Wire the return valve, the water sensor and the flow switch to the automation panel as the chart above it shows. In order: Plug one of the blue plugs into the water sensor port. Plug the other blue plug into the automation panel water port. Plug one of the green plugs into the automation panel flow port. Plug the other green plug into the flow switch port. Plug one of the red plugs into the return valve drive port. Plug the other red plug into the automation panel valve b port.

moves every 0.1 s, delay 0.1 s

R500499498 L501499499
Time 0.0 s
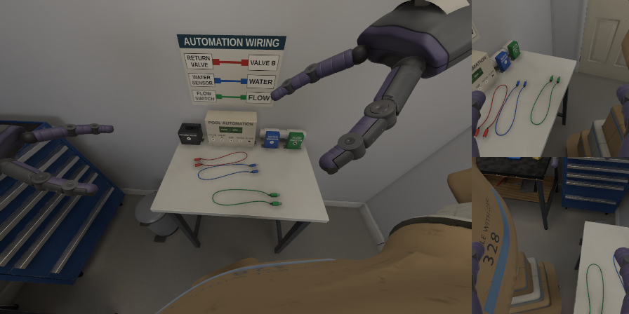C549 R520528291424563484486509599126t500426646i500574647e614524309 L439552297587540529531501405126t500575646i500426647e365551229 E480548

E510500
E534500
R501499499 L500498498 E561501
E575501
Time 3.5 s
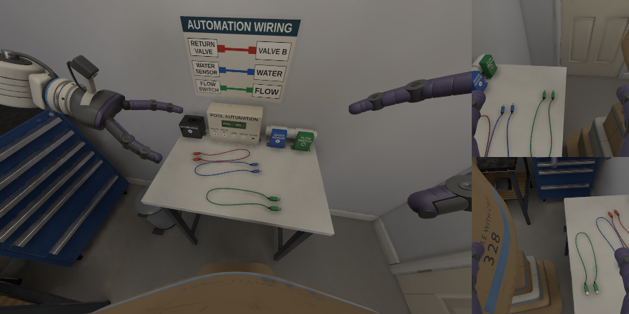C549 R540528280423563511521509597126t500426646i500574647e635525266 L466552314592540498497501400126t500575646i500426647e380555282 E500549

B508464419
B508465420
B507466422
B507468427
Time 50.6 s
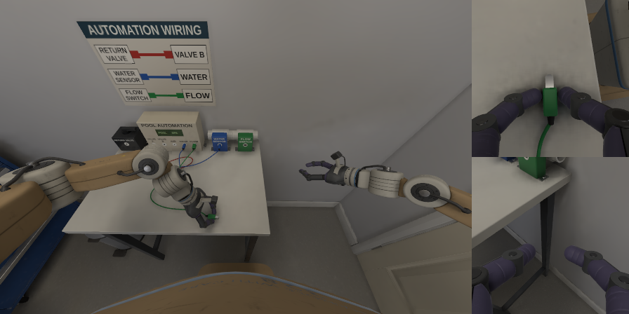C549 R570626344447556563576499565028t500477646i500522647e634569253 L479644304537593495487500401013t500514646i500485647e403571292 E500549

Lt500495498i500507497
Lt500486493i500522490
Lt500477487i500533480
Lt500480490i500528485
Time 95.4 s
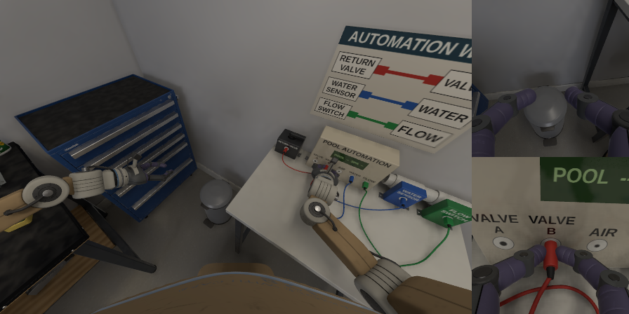C549 R598635353553544573581500442006t500489645i500512645e582609252 L432626344554556563576500436028t500522646i500478647e370572252 E500549

R501498498
R500498497
R499498497
hold
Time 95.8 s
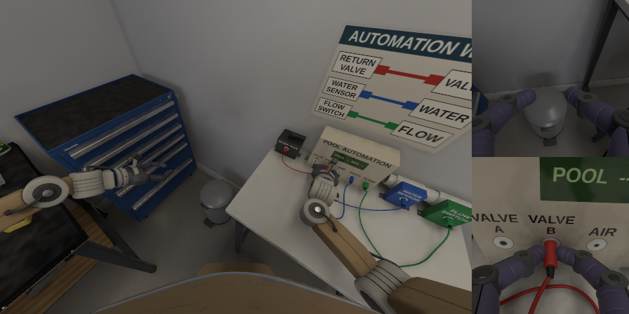C549 R597635351553544573581500442007t500488645i500511646e581609250 L432626344554556563576500436028t500522646i500478647e369572251 E500549

R500498497t500519490i500472484
Ri500471484
Rt500522488i500468481
Rt500518491i500474486
R501499499t500506497i500490496
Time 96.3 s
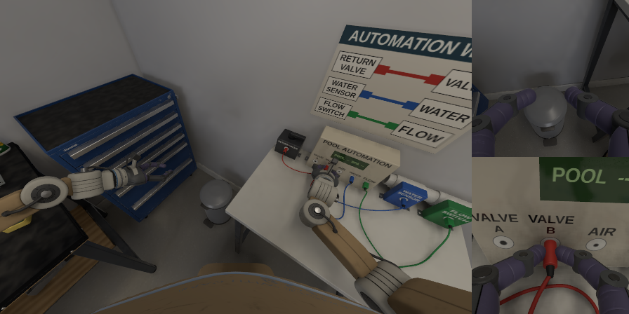C549 R597635351553544573581500442007t500488645i500512646e581609249 L432626343554556563576500436028t500522646i500478647e369572251 E500549

R501499500t500499500i500501500
Rt500497500i500503500
R500497499t500496500i500504500
R498490495
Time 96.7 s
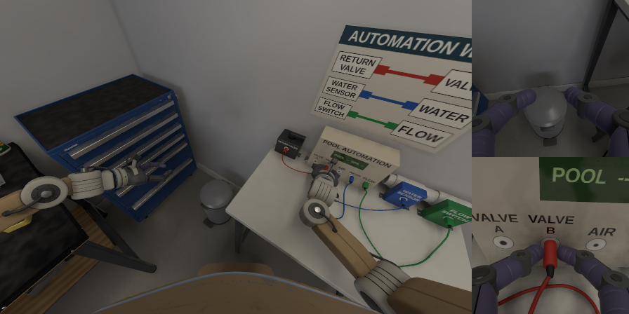C549 R597635351553544573581500442013t500485645i500515646e581609250 L432626344554556563576500436028t500522646i500478647e369572251 E500549

R495483489500499500500i500503500
R494477483500494500500t500498500i500503500e511500489
R495476479499490500500e523499482
R497480481499486500500t500498501
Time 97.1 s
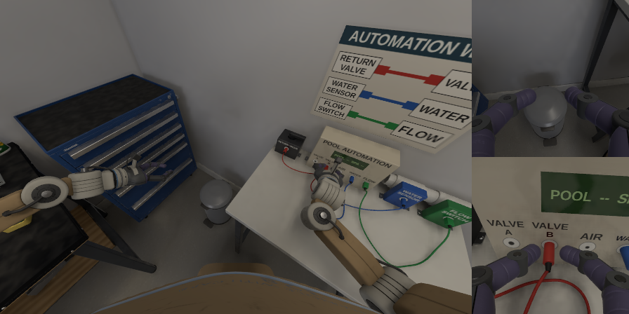C549 R595626345546544577586499449019t500482645i500518646e586610245 L432626344554556563576500435028t500522646i500478647e369572251 E500549

R500485485499483500500t500496501i500504501
R501488487499481501500
R501489487499481501500t500494500i500506500
R502489485498481501500t500496500
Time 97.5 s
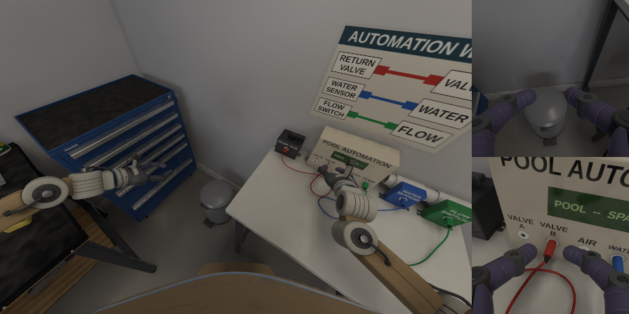C549 R594621340525546585596499472028t500477646i500522647e607603233 L432626344554556563576500435028t500522646i500478647e369572251 E500549

R502489482498480501500t500496500i500505500e572443484
R501490478497480500500t500496500i500504500e567431490
R501492472496481501500t500495500i500506500
R501495463494486501500t500495500
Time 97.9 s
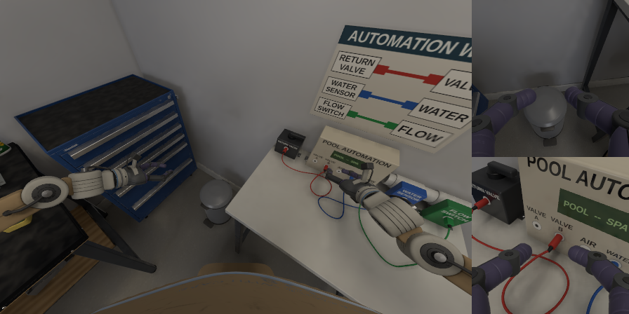C549 R593617331501549587600499499039t500472646i500527647e634576227 L431626344554556563576500435028t500522646i500478647e368572251 E500549

R500498457494491500500t500495500i500505500
R500501462495497500500t500491500i500509500
R500503474497502500500
R501502485498503500500
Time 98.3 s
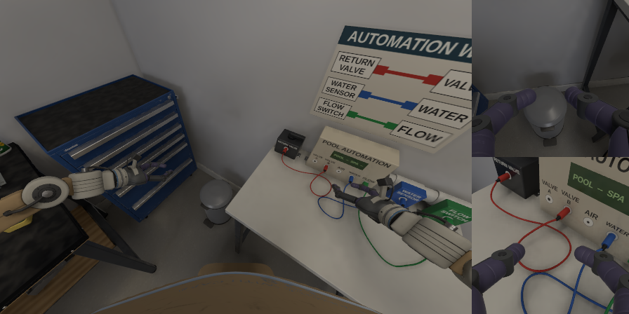C549 R593617317495555583600499506053t500464646i500534647e640560225 L431626344554556563576500435028t500522646i500478647e368572252 E500549

hold
hold
hold
hold
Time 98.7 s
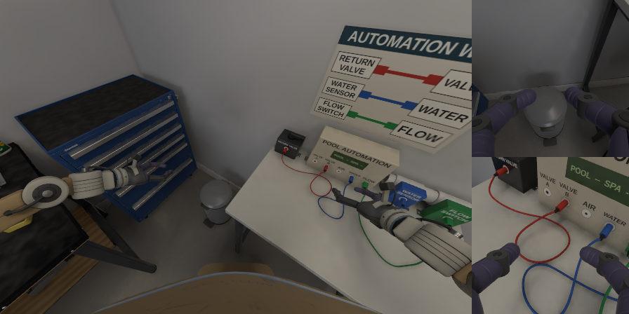C549 R593618315497556583600499504059t500461646i500537646e640561223 L431626344554556563576500436028t500522646i500478647e369572252 E500549

hold
hold
hold
hold
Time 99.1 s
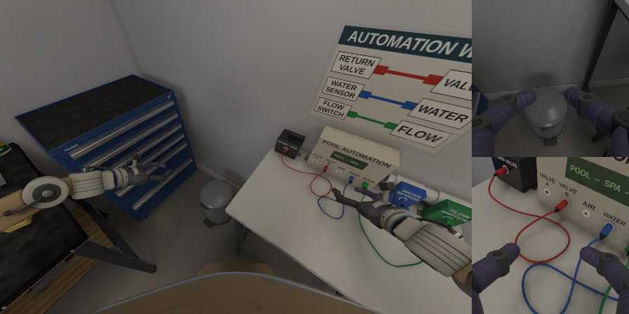C549 R594618315497556583600499504059t500461646i500537646e640561223 L431626344554556563576500436028t500522646i500478647e369572252 E500549

hold
hold
hold
hold
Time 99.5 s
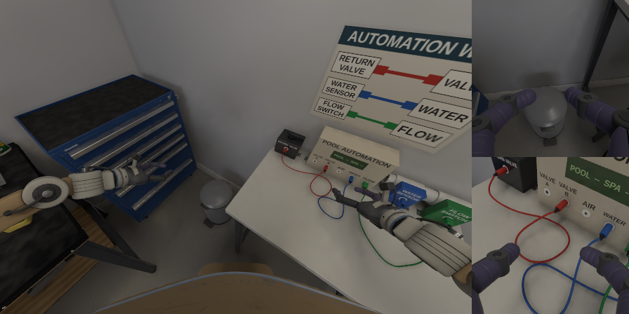C549 R594618315497556583600499504059t500461646i500537646e640561223 L431626344554556563576500436028t500522646i500478647e369572252 E500549

done
